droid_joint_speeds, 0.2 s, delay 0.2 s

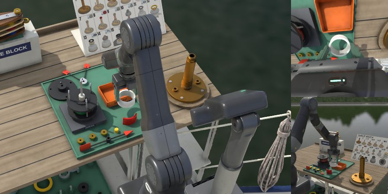R joints 2 43 94 0 43 -2, 524 -83 108, 0 0 -100, -1 -100 0, 71. Torso joints 522. Base. Camera -601 515 1580, 56 -34 -76, -46 -89 6

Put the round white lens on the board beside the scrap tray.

[0.01, 0.18, -0.01, 0.01, -0.15, -0.03, 0.40, 0.000, 0.000, 0.000, 0.00]
